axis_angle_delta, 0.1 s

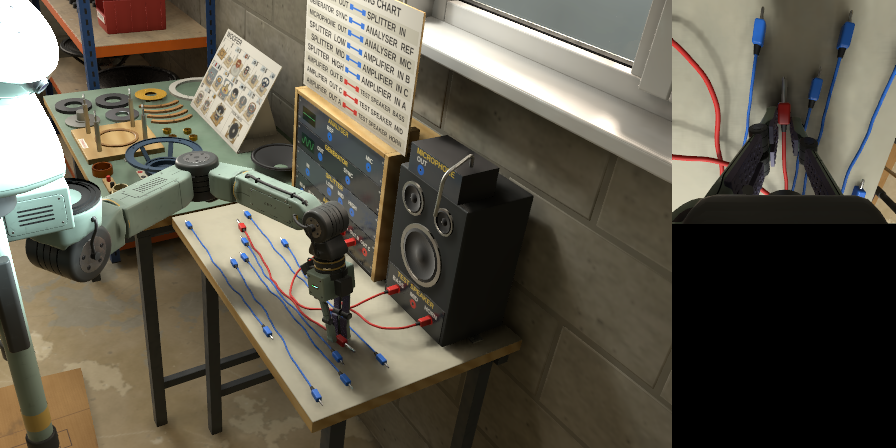R 683 -214 23, 4 -22 -97, -98 -19 0, 14. Base. Camera 69 -1115 954, 47 71 -52, 86 -51 7

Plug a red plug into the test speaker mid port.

position: 0.0 0.0 1.0; rotation: 0.00 0.00 1.00 0.5; gripper: 0.0
base: 0.0 0.0 0.0
